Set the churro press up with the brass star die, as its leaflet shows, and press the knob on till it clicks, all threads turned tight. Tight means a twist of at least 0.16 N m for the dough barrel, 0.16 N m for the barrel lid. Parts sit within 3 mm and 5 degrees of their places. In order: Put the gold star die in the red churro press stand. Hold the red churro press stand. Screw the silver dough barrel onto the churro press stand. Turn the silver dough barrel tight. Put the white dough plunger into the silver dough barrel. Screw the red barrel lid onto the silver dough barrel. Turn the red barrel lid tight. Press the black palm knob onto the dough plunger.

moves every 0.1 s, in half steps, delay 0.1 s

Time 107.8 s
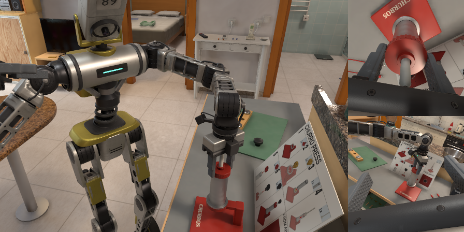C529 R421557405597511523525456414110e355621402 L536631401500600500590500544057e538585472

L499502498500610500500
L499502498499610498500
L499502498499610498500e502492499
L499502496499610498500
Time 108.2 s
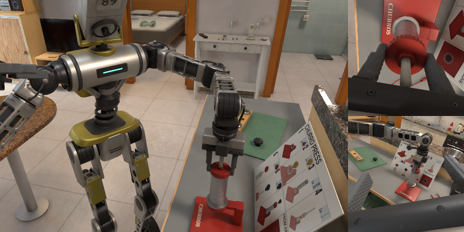C529 R421557405597511523525457414110e355621402 L536631401500600500596500474057e538585472

L499502498499610498500
L497502499499610498500
L497502499499610498500
L497502499499610498500e501492497
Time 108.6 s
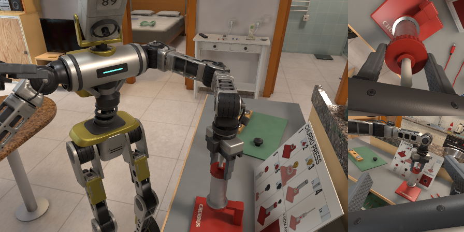C529 R421557405597511523525457414110e355621402 L536631401500600500546500411057e538584472

L497502499499610498500
L497502499499610498500
L497502499500612500500
L497502499500612500500
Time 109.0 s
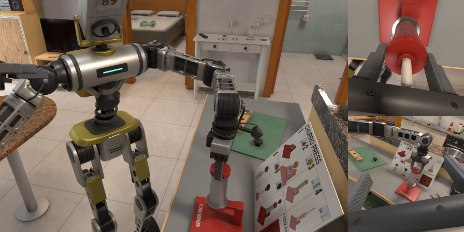C529 R421557405597511523525457414110e355621402 L536632401500600500456500410057e538583473

L497502499500604500500e501492504
L497502499500580500500
L497502499500552500500
L498502501500534500500
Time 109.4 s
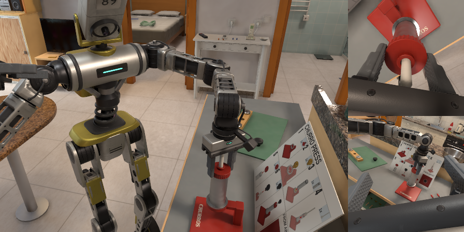C529 R421557405597511523525457414110e355621402 L536632401500600500409500459058e538582473

hold
hold
L499500498500506500518
hold
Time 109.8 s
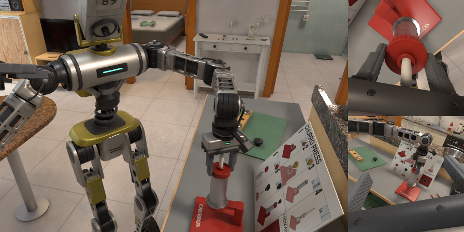C529 R421557405597511523525457414110e355621402 L536632401500600500404500471058e538582473

L500500500
hold
L501496502
L500474500500502500500
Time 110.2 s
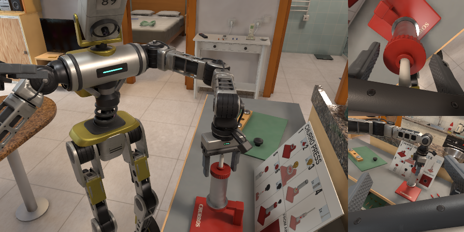C529 R421557405597511523525457414110e355621402 L535632401500600500404500473076e538582473

L500448500
L501422502500504500500
L504416511498502501500
L522454545491492499500
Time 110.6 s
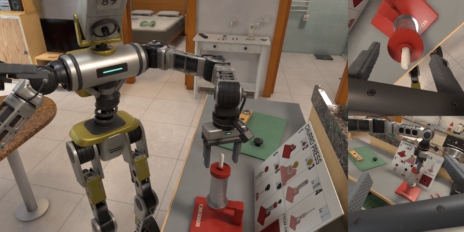C529 R421557405597511523525457414110e355621402 L536621401500600500403500475076e538577472

L542504580487482499500e566512603
L551532598482476498500
L549542599479472495500
L548548595478468494500
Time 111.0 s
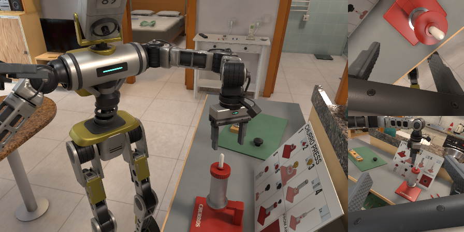C529 R421557405597511523525457414110e356621402 L543618416502599490407499464076e550578491

L550548594477468492500
L552548594477466490500
L552548594476464488500
L552548595479464485500
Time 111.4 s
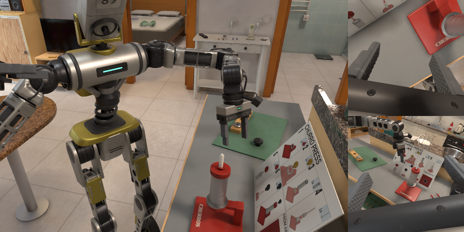C529 R421557405597511523525457414110e356621402 L554629436514596474418496443076e555585522

L552548595480464482500
L552548595481462479500
L553548597482462477500
L554548599486462475500
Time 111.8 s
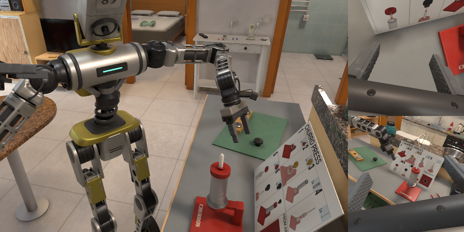C529 R421557405597511523525457414110e356621402 L566639458535587466437495423076e549585548

L554548599488462475500
L556550598491464476500
L556550598494466474500
L556552598497468475500
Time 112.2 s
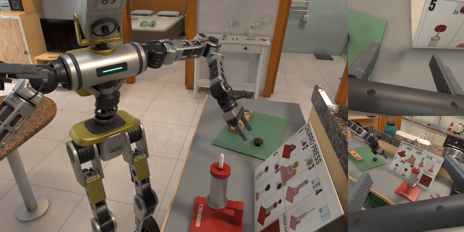C529 R421557405597511523525457414110e356621402 L578650479559575471460496408076e542581562

L552552595498470477500
L551552587498472479500
L546550572500478483500
L532538548500486489500
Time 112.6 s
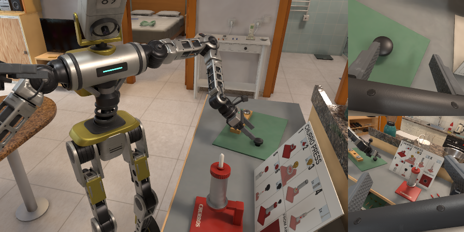C529 R421557405597511523525457414110e356621402 L590662500576563485482499402076e541582564

L518524523500492496500
L507512508
hold
hold
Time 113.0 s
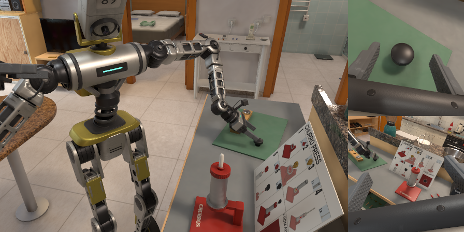C529 R421557405597511523525457414110e356621402 L595668507580559491489500401076e542584562

hold
L511518500
L521536498
L523544498502498499500
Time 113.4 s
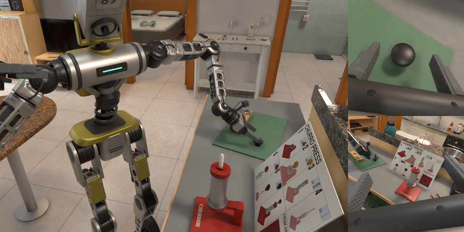C529 R421557405597511523525457414110e356621402 L597671507580559491489500401076e542585561

L523540498
L516530498500500500500
L511520500
L504510500
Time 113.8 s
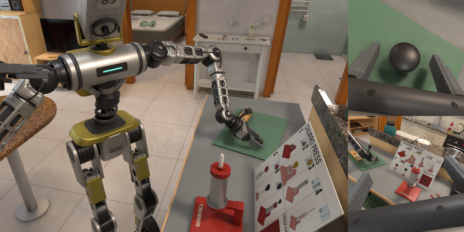C529 R421557405597511523525457414110e356621402 L601678506580559492489500401076e544591557

hold
hold
L500500500500500500460
L500500500500500500460
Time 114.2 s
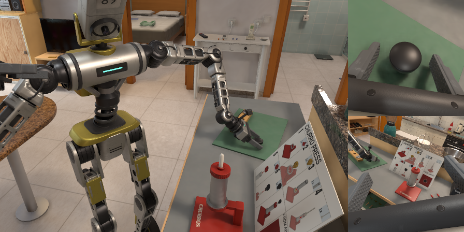C529 R421557405597511523525457414110e356621402 L601679506580559492489500401071e544592556

L500500500500500500460
L500500500500500500490
L500496500500500500490
L499480498500502500490
L497458493500504500500
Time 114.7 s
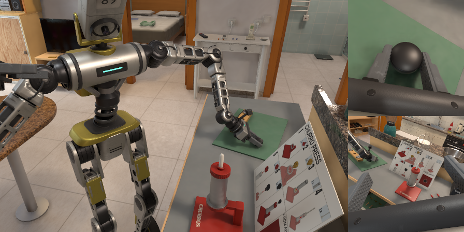C529 R421557405597511523525457414110e356621402 L601679506580559492489500401042e544592556

L483436468500510500500
L469420443500518500500
L457418422500524500500
L452424409500528500500
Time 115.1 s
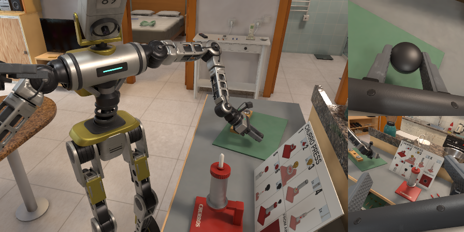C529 R421557405597511523525457414110e356621402 L598666500579559485481500402042e543586560

L448430405500530500500
L447432403500532500500
L444434400499534498500
L443438398499534498500
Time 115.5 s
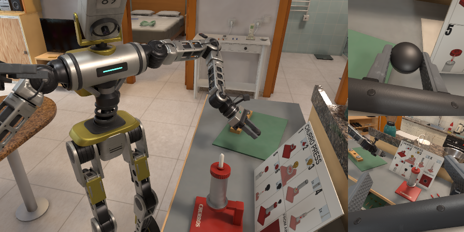C529 R421557405597511523525457414110e356621402 L587652482575559470463501407042e543584561

L440440397498536501500
L440440397499538503500
L440442397500538500500e523510454
L440444397500536500500e527506442
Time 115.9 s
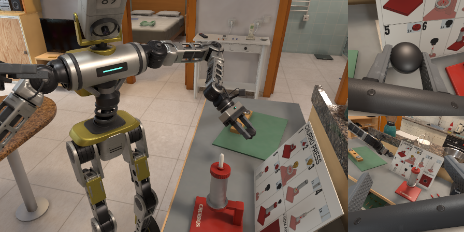C529 R421557405597511523525457414110e356621402 L574638459564559451439500420042e546586554

L438444397500536500500e526508434
L438444397500536500500
L438446397500534500500
L437446398498532501500
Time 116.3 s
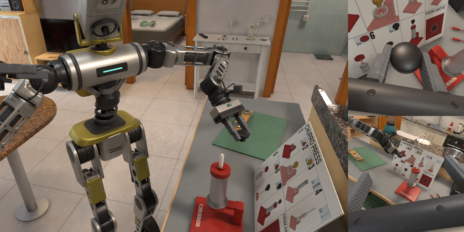C529 R421557405597511523525457414110e356621402 L559624434546559434418501443042e552588540

L437448398498530501500
L437450400500528500500
L441458403500526500500
L447470413500520500500
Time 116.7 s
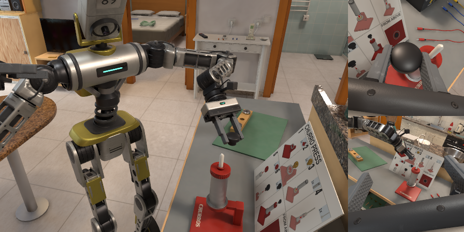C529 R421557405597511523525457414110e356621402 L545612411529559425407501464042e555588519

L465492445498512501500
L483510474498506501500
L495510493
L500504500
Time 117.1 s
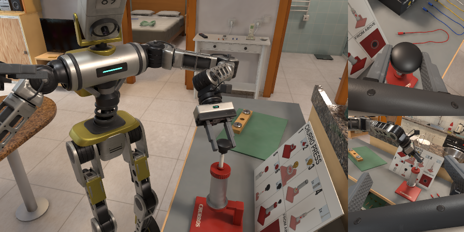C529 R421557405597511523525457414110e356621402 L536610398521559422403500474042e553588506

hold
hold
L501506504
L500512506
L500516504
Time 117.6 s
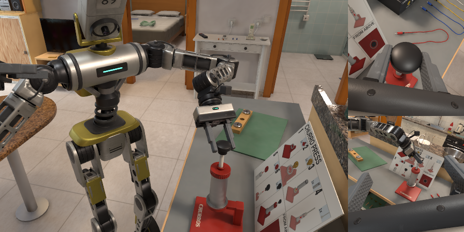C529 R421557405597511523525457414110e356621402 L536610398521559422403500474042e553588506

L499518503
L500518500
L500516500
hold
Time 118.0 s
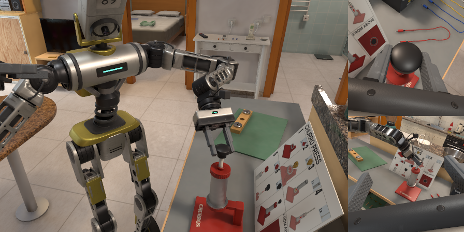C529 R421557405597511523525457414110e356621402 L536614399521559422403500474042e553590507

L500504500
hold
L500504500
hold
L500512500
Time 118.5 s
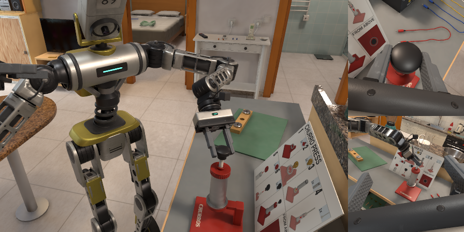C529 R421557405597511523525457414110e356621402 L536615399521559422403500474042e553590508

L500522500
L501528502
L501534502
L500534500
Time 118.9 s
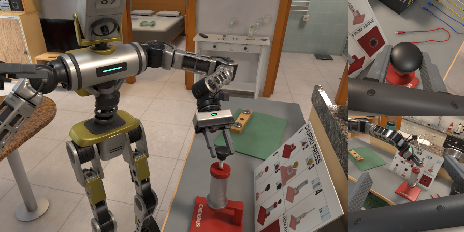C529 R420557405597511523525456414110e356621402 L536615399521557420403500474042e553591508

L501532502
L501520502
L501506502
L500502500
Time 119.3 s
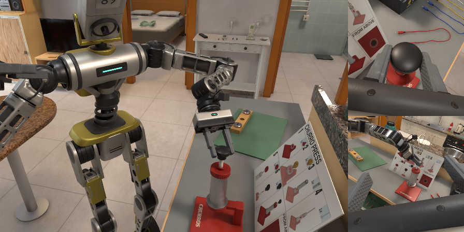C529 R421557405597511523525456414110e356621402 L536615399522557421403501474042e553591508

hold
L498502501503500501500
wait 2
L500500500
L500496500
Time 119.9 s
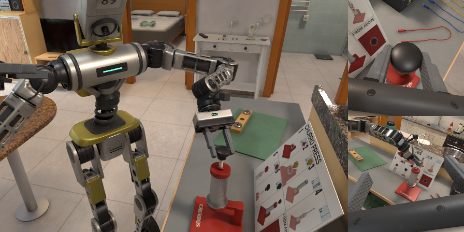C529 R421557405597511523525457414110e356621402 L536615399521559422403501474042e553591508

hold
hold
hold
hold
hold
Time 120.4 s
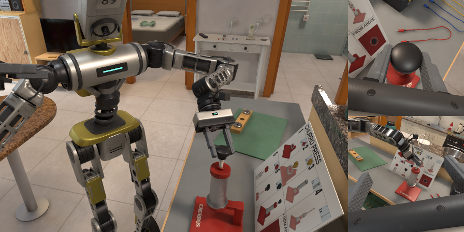C529 R421557405597511523525457414110e356621402 L536615399521559422403501474042e553590507

L498498501
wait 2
L500512500
L500524500
L499530503
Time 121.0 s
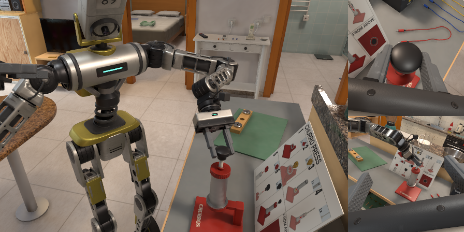C529 R421557405597511523525457414110e356621402 L536615398521559422403501474042e553591507

L501538502
L501540502
L501538502
L501522502
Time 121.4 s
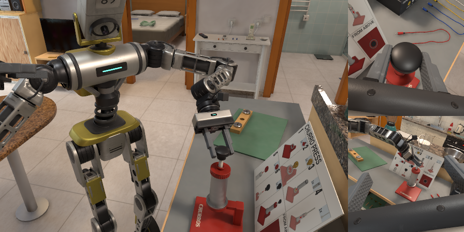C529 R420557405597511523525456414110e356621402 L536615399522556420403501474042e553592508

L501506502
L500502500
L500500500
hold
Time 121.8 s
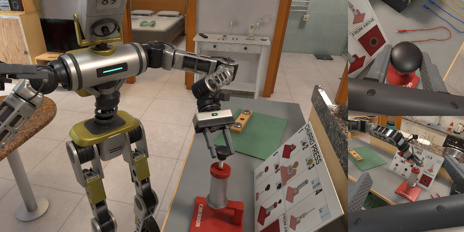C529 R421557405597511523525457414110e356621402 L536615399521559422403501474042e553591507

hold
L500500500501500502538
hold
hold
hold
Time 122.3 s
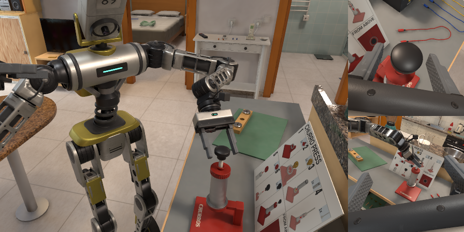C529 R421557405597511523525457414110e356621402 L536615399521559422403500474080e553591507

L500498504
L496482517
L491462532
L487444548
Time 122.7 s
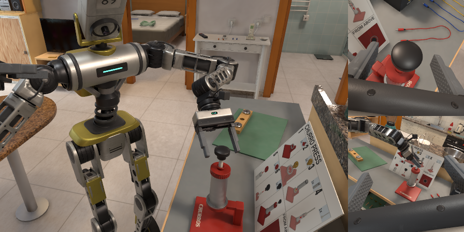C529 R421557405597511523525457414110e356621402 L536614400521559422403500474080e553590509

L485434560
L484428562
L483430560
L486446546
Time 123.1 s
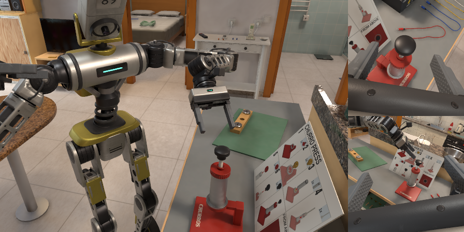C529 R421557405597511523525457414110e356621402 L533602411521559422403500474080e555583517

L490466530
L497484514
hold
hold
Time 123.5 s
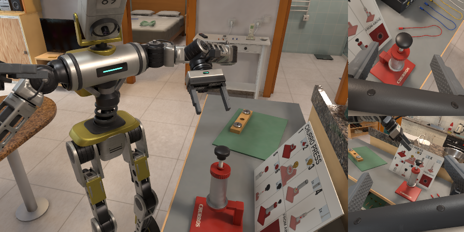C529 R421557405597511523525457414110e356621402 L531591420521559422403500474080e555579522

hold
hold
hold
L500502500
